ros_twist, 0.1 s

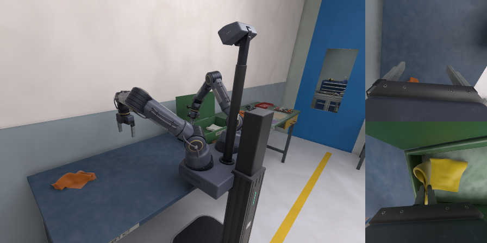R 500 -269 950, 1 24 -97, -2 -97 -24, 6. L 495 335 1043, 2 -8 -100, -98 -17 0, 110. Base. Camera -509 889 1523, 65 -68 -33, -71 -71 6

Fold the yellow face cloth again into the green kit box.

right_twist: {linear: {x: -0.001, y: -0.079, z: -0.017}, angular: {x: 0.34, y: 0.00, z: -0.19}}
right_gripper: {position: 0.006}
left_twist: {linear: {x: 0.000, y: 0.000, z: 0.000}, angular: {x: 0.00, y: 0.00, z: 0.00}}
left_gripper: {position: 0.110}
cmd_vel: {linear: {x: 0.000, y: 0.000}, angular: {z: 0.00}}
